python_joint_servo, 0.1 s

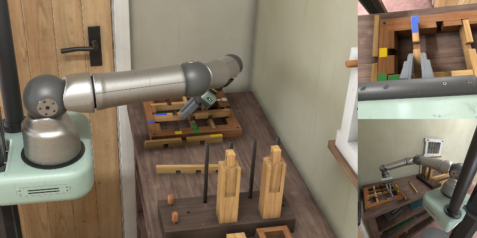R joints -4 89 68 64 -40 92 58, 445 352 56, -68 -1 -73, -1 100 0, 13. Torso joints 585. Base. Camera 157 -1336 1041, 14 85 -51, 99 -15 1
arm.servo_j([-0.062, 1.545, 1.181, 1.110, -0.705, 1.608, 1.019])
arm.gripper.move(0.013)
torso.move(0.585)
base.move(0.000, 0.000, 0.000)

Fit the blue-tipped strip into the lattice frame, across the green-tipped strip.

arm.servo_j([-0.069, 1.549, 1.174, 1.105, -0.710, 1.604, 1.015])
arm.gripper.move(0.000)
